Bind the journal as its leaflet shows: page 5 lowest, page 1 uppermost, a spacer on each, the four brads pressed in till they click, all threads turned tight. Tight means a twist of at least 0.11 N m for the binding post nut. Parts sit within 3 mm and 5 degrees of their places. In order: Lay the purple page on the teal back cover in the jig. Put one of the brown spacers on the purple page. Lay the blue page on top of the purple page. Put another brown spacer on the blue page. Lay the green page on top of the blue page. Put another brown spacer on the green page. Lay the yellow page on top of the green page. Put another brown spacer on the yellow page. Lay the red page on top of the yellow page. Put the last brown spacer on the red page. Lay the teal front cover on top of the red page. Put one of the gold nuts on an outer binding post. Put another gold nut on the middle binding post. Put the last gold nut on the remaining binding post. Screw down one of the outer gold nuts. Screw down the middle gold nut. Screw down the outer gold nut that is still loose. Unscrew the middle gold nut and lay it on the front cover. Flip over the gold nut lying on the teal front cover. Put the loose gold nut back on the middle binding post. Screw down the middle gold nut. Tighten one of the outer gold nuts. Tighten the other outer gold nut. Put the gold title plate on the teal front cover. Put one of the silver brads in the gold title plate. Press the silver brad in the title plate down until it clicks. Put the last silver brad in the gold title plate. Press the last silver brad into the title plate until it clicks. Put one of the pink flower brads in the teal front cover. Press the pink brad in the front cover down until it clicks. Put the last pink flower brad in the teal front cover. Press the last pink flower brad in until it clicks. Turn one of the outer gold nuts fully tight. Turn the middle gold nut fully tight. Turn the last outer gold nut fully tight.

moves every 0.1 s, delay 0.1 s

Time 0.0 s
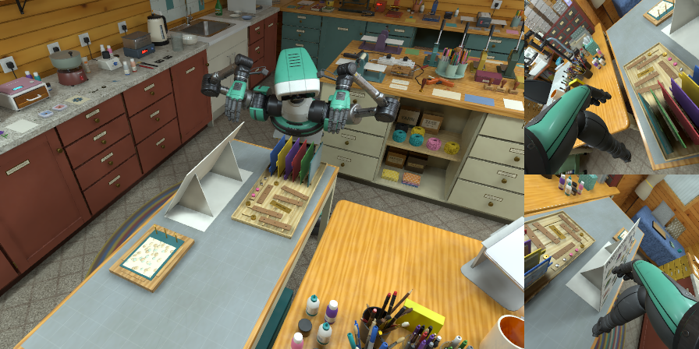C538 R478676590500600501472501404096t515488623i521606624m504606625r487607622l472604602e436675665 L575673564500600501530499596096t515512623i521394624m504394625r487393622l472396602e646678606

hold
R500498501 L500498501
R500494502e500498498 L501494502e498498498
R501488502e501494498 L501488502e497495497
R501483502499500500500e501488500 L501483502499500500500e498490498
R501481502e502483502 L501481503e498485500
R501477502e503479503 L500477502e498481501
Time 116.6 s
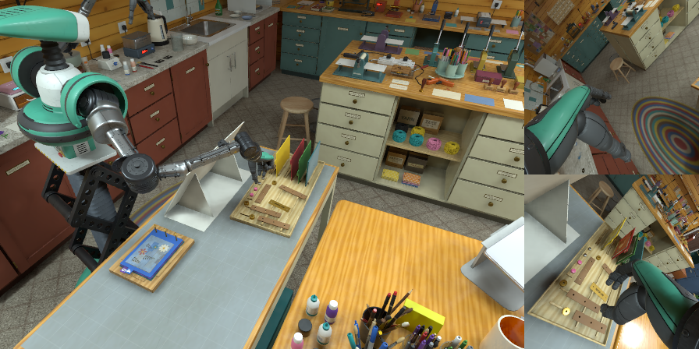C538 R498692502508599491541505591035t515522624i524572626m507572625r490540566l479539559e413653448 L364598665500600500435500424096t515512623i521394624m504394625r487393622l472396602e288610644

R509516497495496502500
R512543498500497504500
R510553500504499504500e510500508
R507557501507501504500
R506558501508502503500
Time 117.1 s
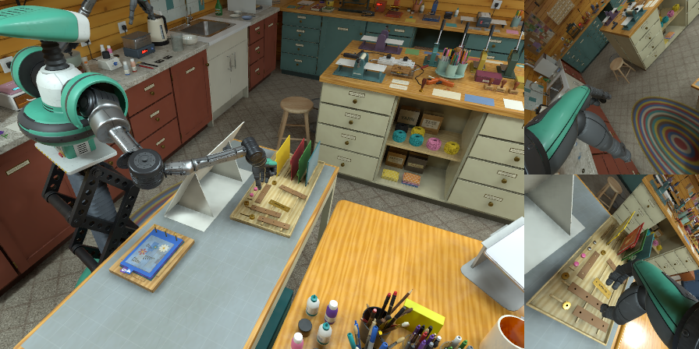C538 R502705501505599489537509593036t515522624i524572626m507572625r490540566l479539559e417650450 L364598665500600500435500424096t515512623i521394624m504394625r487393622l472396602e288610644

R506558501508502503500
R506555502507502503500
R504537502505502501500
hold
hold
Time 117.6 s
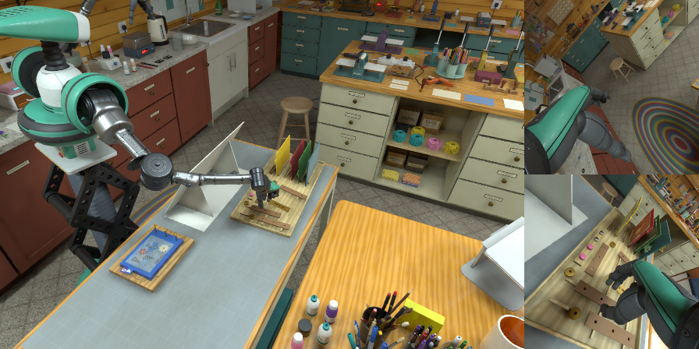C538 R504728502500600500540500592036t515521624i524572626m507572625r490540566l479539559e420659459 L364598665500600500435500424096t515512623i521394624m504394625r487393622l472396602e288610644

hold
hold
hold
hold
R501502499
hold
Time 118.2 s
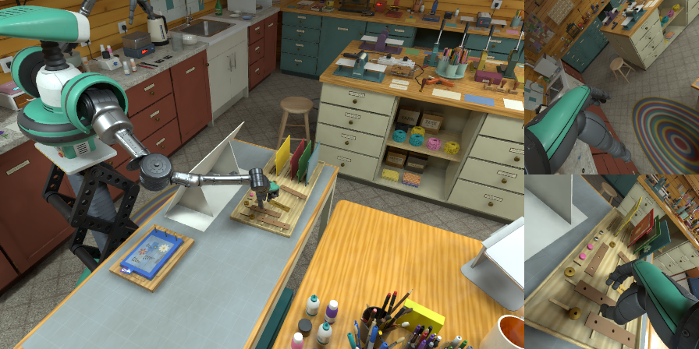C538 R504728502500600500540500592036t515521624i524572626m507572625r490540566l479539559e419659459 L364598665500600500435500424096t515512623i521394624m504394625r487393622l472396602e288610644

hold
hold
R499512502
R499523503
R499526503
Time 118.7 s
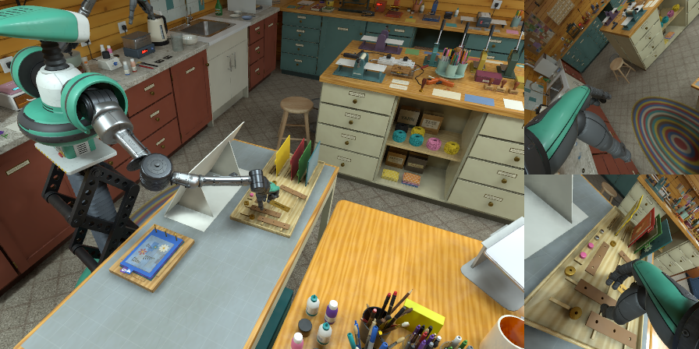C538 R504731502500600500540500592036t515521624i524572626m507572625r490540566l479539559e419660459 L364598665500600500435500424096t515512623i521394624m504394625r487393622l472396602e288610644

R500520502
R500515501500499500500
R499513500
R500508500
hold
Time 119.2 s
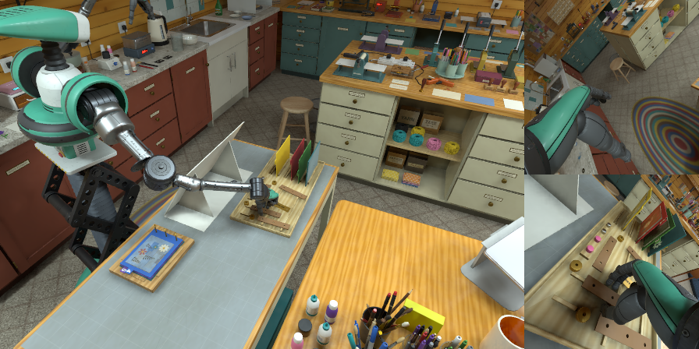C538 R504739503500600500539500592035t515521624i524571625m507572625r490540566l479539559e420665464 L364598665500600500435500424096t515512623i521394624m504394625r487393622l472396602e288610644

hold
Rt500503500i500497500m500497500
Rt500505500i500495500m500495500
Rm500495500
Rt500504500i500494500m500495500
Rt500504500i499494500m500495500
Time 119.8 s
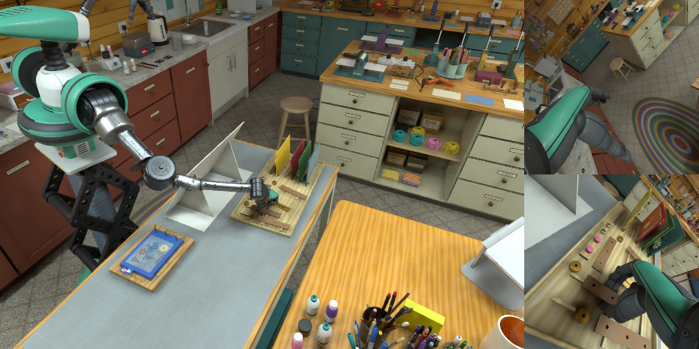C538 R504739503500600501539499592028t515526624i524569626m507567625r490540566l479539559e420665465 L364598665500600500435500424096t515512623i521394624m504394625r487393622l472396602e288610644

Ri499493500m500495500
Rt500499500i499493499m500500499
Ri500492499
Rt501505499i500496499m500497499
Rt501512498i499496499m500494499r500501498l500500498
